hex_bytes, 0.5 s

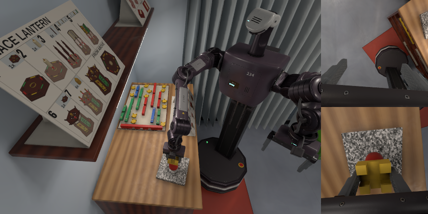R 49 888 498, 0 100 0, 96 0 -28, 57. L 417 573 322, 0 100 -1, -71 1 70, 110. Base. Camera 1806, -2 69 72, 100 3 0

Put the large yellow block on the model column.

7FC80382F800800800917800800800800800800000800800800
